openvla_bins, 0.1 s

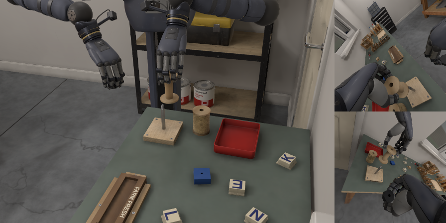R -169 -94 1117, 4 84 54, 69 37 -62, 29, tips 15 25 124, 21 70 125, 3 68 124, -12 65 122, -27 67 109. L 1 -108 1037, 4 84 54, 28 -53 80, 48, tips 15 -15 124, 21 -79 125, 3 -78 125, -12 -71 122, -28 -74 109. Base. Camera 683, -4 -84 -54

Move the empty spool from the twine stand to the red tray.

128 128 128 128 128 128 39 128 128 128 128 128 128 128 128 128 128 128 128 128 128 128 139 130 126 127 116 120 89 128 128 128 128 128 128 128 128 128 128 128 128 128 128 128 128 128 128
